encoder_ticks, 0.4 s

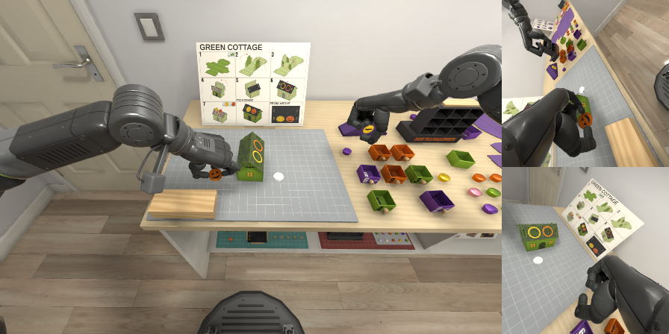R joints 92 67 -73 104 95 -67 10, 493 -270 171, -7 12 -99, 87 49 0, 0, tips 17 24 106, 20 35 72, 6 43 75, -10 40 67, -21 39 60. L joints 88 48 -74 125 83 -68 -7, 397 85 126, 21 12 -97, -18 98 8, 16, tips 17 -25 107, 17 -67 108, 6 -45 64, -10 -42 58, -21 -41 52. Torso joints 258. Base. Head 0 45. Camera 108 -1 494, 65 0 -76, 0 -100 0
3090,2810,1221,3227,3126,1285,2160,0,17,24,106,20,35,72,6,43,75,-10,40,67,-21,39,60,3049,2590,1203,3468,2997,1273,1973,16,17,-25,107,17,-67,108,6,-45,64,-10,-42,58,-21,-41,52,258,0,0,2048,2048,2561

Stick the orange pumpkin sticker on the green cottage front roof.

3090,2810,1221,3227,3127,1285,2160,0,17,24,107,20,35,72,6,43,75,-10,40,67,-21,38,59,3110,2432,1151,3428,2791,1152,2249,0,17,-28,105,18,-63,106,6,-45,65,-10,-41,58,-21,-41,52,258,0,0,2048,2049,2561
